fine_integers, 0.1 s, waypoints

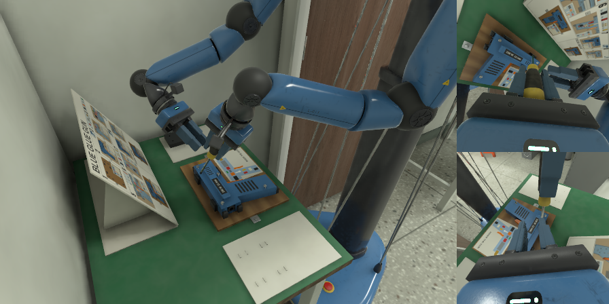R 503 -85 956, -46 68 -57, 76 64 15, 26. L 483 -8 985, 23 -40 -89, 50 -73 46, 30. Base. Camera 660 542 1432, -28 -73 -62, -93 37 -1
50288,-8521,95625,-8711,-20832,-6490,2594,48254,-830,98456,25539,7779,1470,3034,0,0,0

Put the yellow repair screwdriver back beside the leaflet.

50583,-4881,94619,-10864,-18931,-6072,2594,48188,-700,98428,25732,7076,1689,55,61,-36,0
